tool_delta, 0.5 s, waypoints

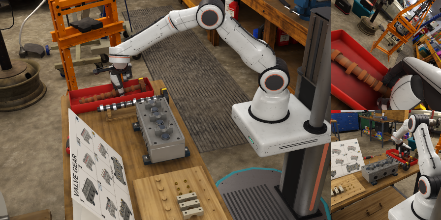R -263 925 1535, 8 100 3, -30 -1 95, 27, tips 21 40 177, 34 86 178, 9 89 178, -14 61 79, -31 60 72. Base. Camera 958, -3 56 83, 100 5 0

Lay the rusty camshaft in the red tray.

R499500496500500500525t500489500i500518500m500512500r500496507l500499505 B500500500
